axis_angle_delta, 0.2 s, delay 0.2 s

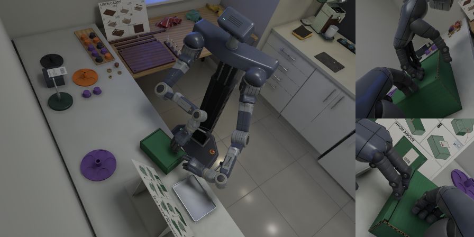R 497 88 86, 3 0 -100, 99 -13 2, 55, tips 15 12 124, 21 82 125, 4 82 125, -13 82 121, -28 85 109. L 548 169 63, 3 -58 -82, -3 81 -58, 73, tips 15 -2 124, 24 -91 125, 6 -91 125, -10 -40 66, -21 -39 59. Base. Camera 1215 356 1334, -56 -26 -79, -60 78 16

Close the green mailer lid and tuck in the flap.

right position: 0.1 -1.4 4.5; rotation: -0.31 -0.89 0.35 0.6; gripper: 9.6; thumb: 0.0 -2.4 -0.2; index: 0.1 2.4 -0.1; middle: 0.0 2.5 0.0; ring: 0.0 2.4 0.0; little: 0.0 1.7 -0.6
left position: -0.2 0.2 4.1; rotation: 0.71 0.29 0.64 4.2; gripper: 4.2; thumb: 0.0 -1.6 0.0; index: 0.0 1.7 0.0; middle: 0.0 1.9 0.0; ring: 0.0 0.0 -0.1; little: 0.0 0.0 0.0
base: 0.0 0.0 0.0
